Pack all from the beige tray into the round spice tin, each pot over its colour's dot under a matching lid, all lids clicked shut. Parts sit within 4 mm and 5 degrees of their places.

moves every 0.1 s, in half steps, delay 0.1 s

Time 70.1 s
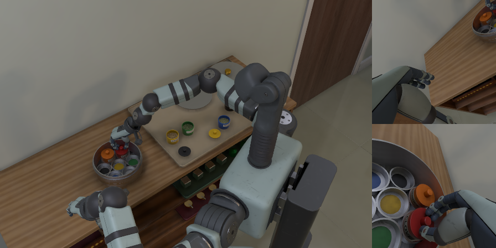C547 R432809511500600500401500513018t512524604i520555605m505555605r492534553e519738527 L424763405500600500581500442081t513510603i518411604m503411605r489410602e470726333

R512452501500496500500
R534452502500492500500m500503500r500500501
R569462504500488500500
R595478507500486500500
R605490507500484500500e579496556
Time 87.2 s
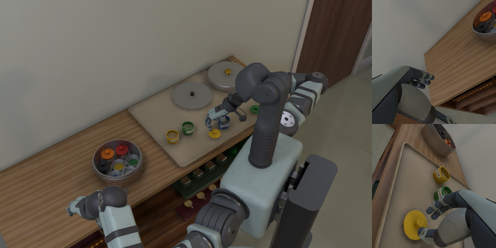C547 R527812538500600500400500497026t513520604i520559606m505558605r492534555e618751536 L424763405500600500581500442081t513510603i518411604m503411605r489410602e470725333

hold
R500498498
R499498496
R499498496
hold
hold
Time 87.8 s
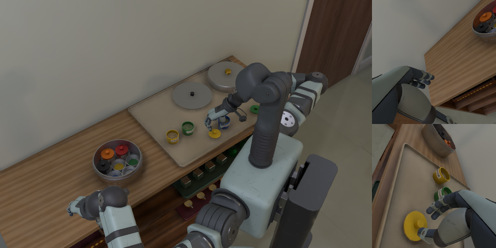C547 R527812537500600500400500497026t513520604i520559606m505558605r492534555e618751536 L424763405500600500581500442081t513510603i518411604m503411605r489410602e470725333

R500510500t500502500i500498500m500498500
R500520500t500503499i500497499m500498499
R502524499t501507499i500495499m500496499r500500499
R502520499t500500501i500499500m500499500r500500501
R502512499t500503500i500498500m500498500r500500499
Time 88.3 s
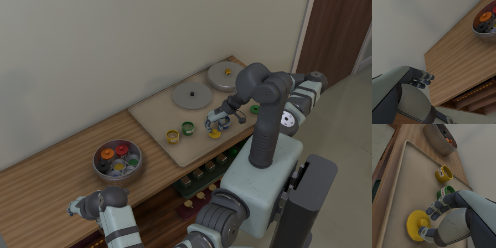C547 R527815537500600500400500497020t513523604i520556605m505556605r492534555e617751537 L424763405500600500581500442081t513510603i518411604m503411605r489410602e470725333

Rt500498500i500501500m500501500r500500501
Rt500499500i500501500
Rt500501500i500499500m500499500
Rt500504500i500496500m500496500
Rt500504500
Rt500504500i500495500m500496500
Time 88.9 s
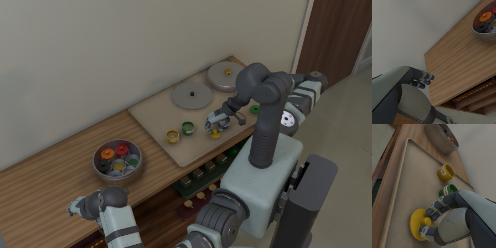C547 R527817537500600500400500497017t513525604i520554605m505555605r492534556e617751537 L424763405500600500581500442081t513510603i518411604m503411605r489410602e470725333

Rt500503500i500495500m500496500
Rt500503500i500495500m500496500
Rt500499500i500500499m500496500
Ri500501500m500498500
Rt500505499i499497499m500499499r500500499
Rt501510497i499494499m500498499r500500498
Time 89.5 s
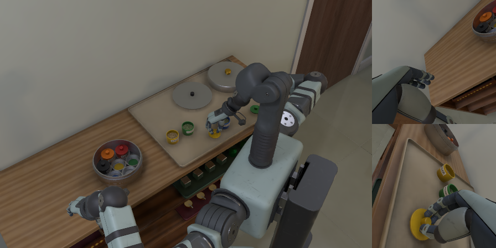C547 R527817537500600500400500497011t513526605i520550605m505549605r492534556e617751537 L424763405500600500581500442081t513510603i518411604m503411605r489410602e470725333

R502494499t500507498i499496499m500500499r500500497
R502472499t500506498i500496499m500498499
R498446500500502500500t501507498r500500498
R484424496i499495498r500500498
R467420492500502500500m500497498r500500498
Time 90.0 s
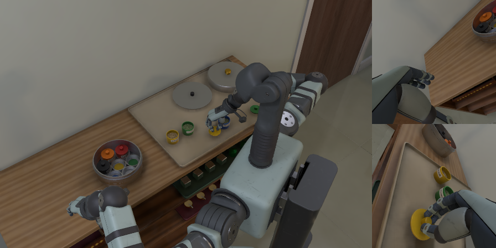C547 R527811537500600500400500498008t512528604i520549606m505549605r492534553e618751536 L424763405500600500581500442081t513510603i518411604m503411605r489410602e470725333

R437442489500504500500r500500498
R409474484500504498500t501508498m500497499r500500498
R395492483500504500500r500500498
R393500482500506500500e384460538
R398500481500510500500t501509497i499494498m500496498r500501498e380474526
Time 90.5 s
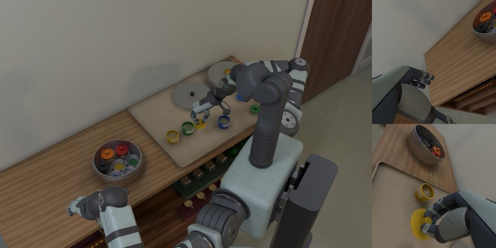C547 R505799534501600500400501502008t513529604i520549605m505549605r492534549e591739549 L424763405500600500581500442081t513510603i518411604m503411605r489410602e470725333

R402498480500510500500t501510497e387476516
R417498484501510502500
R439498489501508502500r500501499
R466498494t502510497
hold
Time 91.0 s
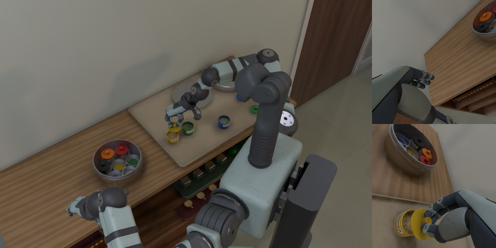C547 R484799530501600500400501509007t513529604i520549605m505549605r492535548e571735551 L424763405500600500581500442081t513510603i518411604m503411605r489410602e470725333

hold
hold
hold
hold
R502500500
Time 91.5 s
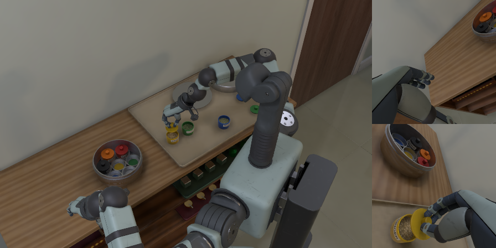C547 R482799530500600500400500510007t513529604i520549605m505549605r492535547e569735550 L424763405500600500581500442081t513510603i518411604m503411605r489410602e470726333

R504500501
hold
hold
hold
R502516499
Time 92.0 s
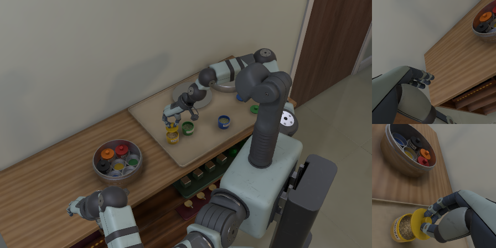C547 R482799530500600500400500510007t513529604i520549605m505549605r492535547e570735551 L424763405500600500581500442081t513510603i518411604m503411605r489410602e470725333

R503532497
R503538497
R502536499
R502528499
R502518500
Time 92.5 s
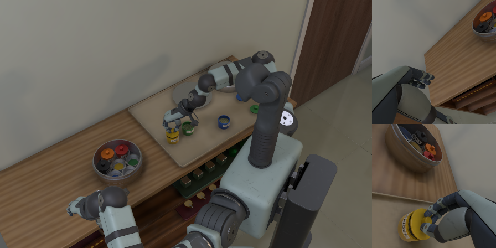C547 R483808530500600500400500510007t513529604i520549605m505549605r492535547e569738551 L424763405500600500581500442081t513510603i518411604m503411605r489410602e470725333

R502518499
R502520499
R504520499
hold
hold
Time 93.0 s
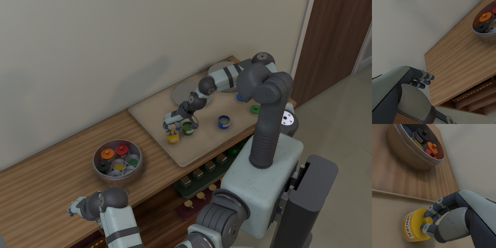C547 R482810530499600500400499510007t513529604i520548605m505548604r492535547e568739551 L424763405500600500581500442081t513510603i518411604m503411605r489410602e470725333

R502500500
R504484501
R502464500
R500442498e500482498
R496422493
